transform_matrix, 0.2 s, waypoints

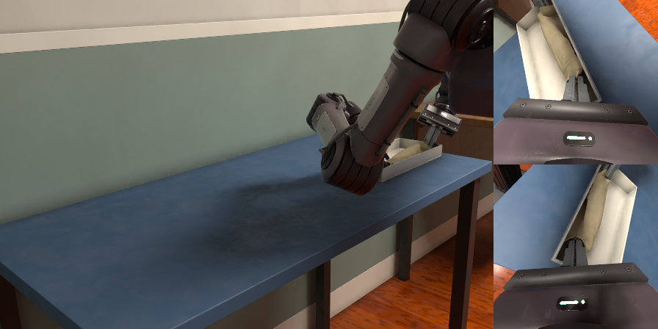R 429 -387 30, -2 71 -70, 79 44 42, 2. L 423 -151 31, 2 -71 -70, -82 39 -42, 4. Base. Camera -324 1004 434, 71 -65 -28, -68 -73 -3
right matrix: -0.612 0.791 -0.019 0.429 0.549 0.442 0.709 -0.387 0.570 0.423 -0.705 0.030; gripper: 0.002
left matrix: -0.574 -0.818 0.024 0.423 -0.583 0.389 -0.713 -0.151 0.574 -0.424 -0.700 0.031; gripper: 0.004
base: 0.000 0.000 0.000

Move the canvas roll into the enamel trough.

right matrix: -0.592 0.806 -0.019 0.428 0.562 0.429 0.707 -0.387 0.578 0.408 -0.707 0.029; gripper: 0.000
left matrix: -0.553 -0.833 0.023 0.422 -0.597 0.377 -0.708 -0.150 0.581 -0.405 -0.705 0.030; gripper: 0.006
